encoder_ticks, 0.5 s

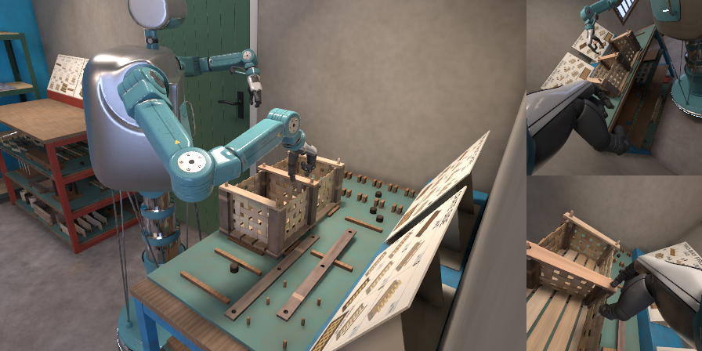R joints 42 56 -36 112 65 -68 13, 480 -243 216, -4 10 -99, 87 49 2, 25, tips 15 19 124, 15 75 125, 6 44 74. L joints 51 77 -38 104 113 -78 -55, 401 351 280, 0 0 -100, -24 97 0, 25, tips 17 -19 107, 17 -75 107, 6 -43 74. Torso joints 373. Base. Camera 239 -1161 655, 12 90 -43, 99 -13 2
2526,2681,1644,3326,2793,1278,2194,25,15,19,124,15,75,125,6,44,74,2623,2925,1610,3226,3334,1158,1421,25,17,-19,107,17,-75,107,6,-43,74,373,0,0,2048

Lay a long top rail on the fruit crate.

2431,2810,1709,3322,2739,1356,2391,26,15,19,124,15,75,125,6,44,74,2623,2925,1610,3226,3333,1158,1421,25,17,-19,107,17,-75,107,6,-43,73,373,0,0,2048
